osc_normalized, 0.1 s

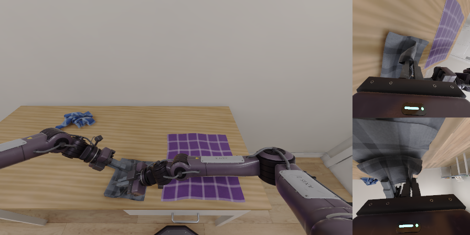R 331 232 896, 0 87 -49, -100 0 0, 4. L 404 252 885, -4 -66 -75, 7 -75 66, 10. Base. Head 0 45. Camera 137 3 1479, 70 0 -71, 0 -100 0

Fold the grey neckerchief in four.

[0.000, 0.000, 0.000, 0.000, 0.000, 0.000, 0.92, -0.002, -0.005, 0.006, 0.023, -0.010, -0.012, 0.87, 0.000, 0.000, 0.000, 0.000, 0.000]
